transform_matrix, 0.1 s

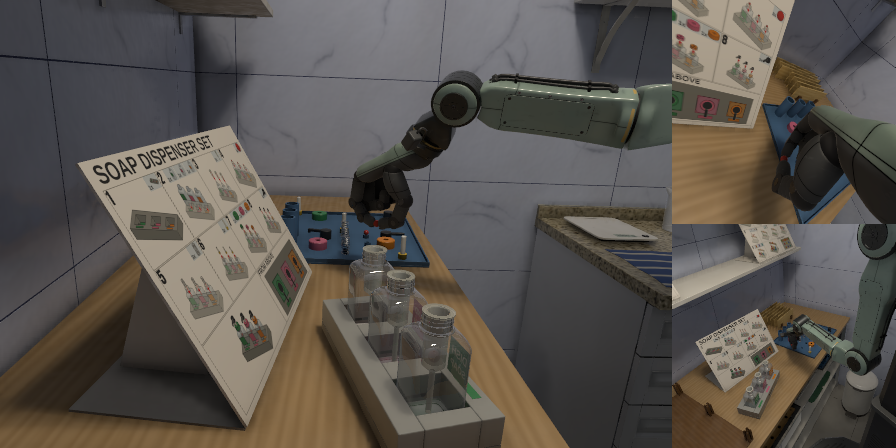R 534 -16 97, 0 -1 -100, 93 -36 0, 0, tips 22 41 128, 25 67 130, 8 53 80, -13 50 71. Base. Camera 295 766 341, 36 -89 -28, -92 -39 4
matrix: 0.358 0.934 0.002 0.534 0.934 -0.358 -0.008 -0.016 -0.007 0.005 -1.000 0.097; gripper: 0.000; thumb: 0.022 0.041 0.128; index: 0.025 0.067 0.130; middle: 0.008 0.053 0.080; ring: -0.013 0.050 0.071
base: 0.000 0.000 0.000

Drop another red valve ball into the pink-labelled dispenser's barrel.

matrix: 0.233 0.972 -0.002 0.514 0.972 -0.233 0.004 0.033 0.004 -0.003 -1.000 0.110; thumb: 0.023 0.044 0.128; index: 0.025 0.065 0.130; ring: -0.013 0.051 0.071
